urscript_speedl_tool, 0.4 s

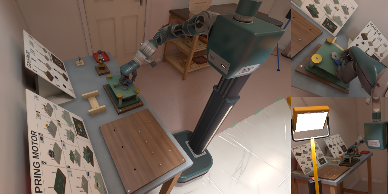R -66 587 706, -11 99 -5, -87 -12 -47, 3, tips 17 34 106, 18 58 108, 6 45 63, -10 43 56, -22 42 51. Base. Camera 671, 5 70 72, 100 -7 0

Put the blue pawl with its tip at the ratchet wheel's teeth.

speedl(in_tool([0.001, -0.003, 0.024, 0.00, 0.00, 0.00]), a=5)
rq_move(255)
set_thumb([0.000, 0.000, 0.000])
set_index([0.000, 0.000, 0.000])
set_middle([0.000, 0.000, 0.000])
set_ring([0.000, 0.000, 0.000])
set_little([0.000, 0.000, 0.000])
set_base([0.000, 0.000, 0.000])
